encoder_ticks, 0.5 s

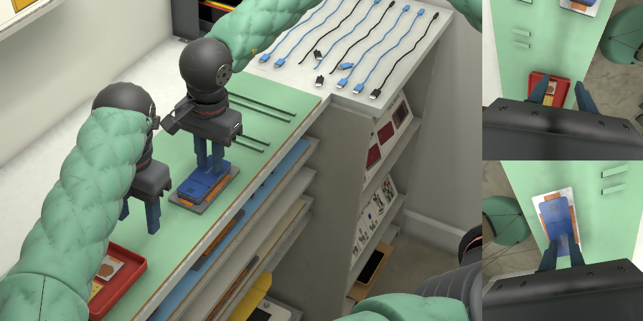R joints 111 15 -104 107 -73 76 -13, 633 147 53, 0 0 -100, 98 19 0, 22. L joints 126 68 -117 126 104 -89 -23, 592 350 90, 0 0 -100, -98 -21 0, 50. Torso joints 457. Camera -62 828 901, 51 -56 -66, -74 -67 0
3316,2214,865,3266,1221,2915,1897,22,3485,2826,719,3487,3232,1041,1783,50,457

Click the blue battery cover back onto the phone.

3311,2212,861,3266,1215,2912,1899,22,3484,2826,719,3487,3232,1041,1783,50,457
